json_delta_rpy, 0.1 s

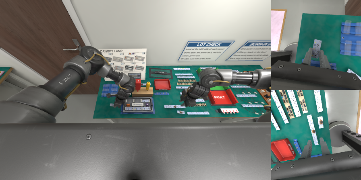R 355 -351 142, 0 0 -100, -100 -1 0, 27. L 370 165 71, -11 45 -89, 98 -9 -17, 24. Base. Camera 116 0 782, 48 0 -88, 0 -100 0

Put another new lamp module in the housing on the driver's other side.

{"left": {"position": {"x": 2.4, "y": -5.8, "z": 2.5}, "rotation": {"roll": -0.1, "pitch": -0.4, "yaw": -7.8}, "grip": 0.17}}
